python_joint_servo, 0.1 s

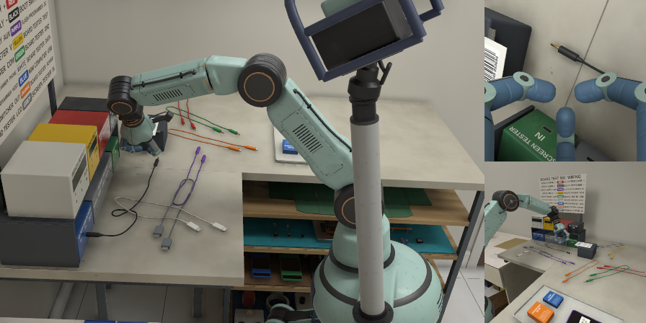R joints -7 26 72 -34 74 -78, 572 -62 927, 4 -52 -85, -9 85 -52, 20, tips 0 -18 133, 15 9 133, -16 9 132. Torso joints 114. Base. Camera -55 1137 1683, 24 -83 -51, -95 -31 6
arm.servo_j([-0.125, 0.459, 1.261, -0.600, 1.291, -1.354])
arm.gripper.move(0.020)
arm.move_thumb(0.000, -0.018, 0.133)
arm.move_index(0.015, 0.009, 0.133)
arm.move_middle(-0.016, 0.009, 0.132)
torso.move(0.114)
base.move(0.000, 0.000, 0.000)

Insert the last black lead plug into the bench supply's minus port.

arm.servo_j([-0.121, 0.484, 1.269, -0.624, 1.278, -1.289])
arm.move_index(0.016, 0.009, 0.133)
arm.move_middle(-0.016, 0.010, 0.133)
